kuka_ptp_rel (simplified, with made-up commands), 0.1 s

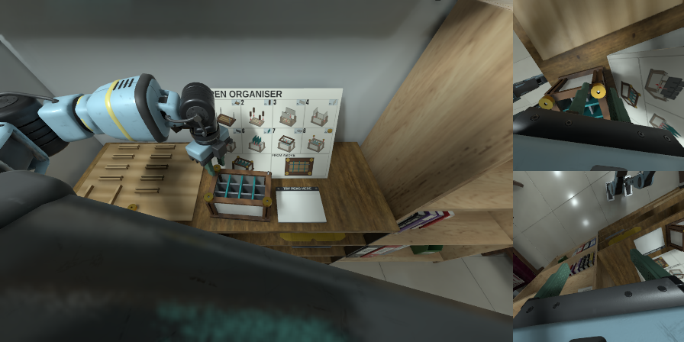R joints 17 120 29 130 -50 90 -132, 290 -321 359, 0 0 -100, 0 100 0, 110. L joints 99 50 -87 115 -97 89 137, 429 222 119, 0 0 -100, 95 -31 0, 35. Torso joints 471. Base. Head 15 53. Camera 141 19 542, 58 15 -80, 26 -97 0

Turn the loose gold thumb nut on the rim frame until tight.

L: PTP_REL {A1 -0.28, A2 0.03, A3 0.38, A4 0.06, A5 -0.14, A6 0.20, A7 6.02}
